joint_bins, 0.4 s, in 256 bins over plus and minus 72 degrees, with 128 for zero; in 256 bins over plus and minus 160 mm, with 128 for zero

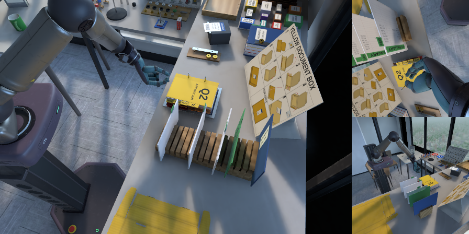R joints -29 59 35 100 80 -67 104, 504 321 172, 98 9 -19, -13 -45 -88, 9, tips 15 35 124, 23 59 126, 7 59 125, -10 40 66, -22 39 59. Torso joints 891. Base. Camera 589 -329 882, -4 54 -84, 100 5 -2

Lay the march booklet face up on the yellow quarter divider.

151 101 123 154 86 152 124 25 128 128 128 128 128 128 128 128 128 128 128 128 128 128 128 128 128 128 128
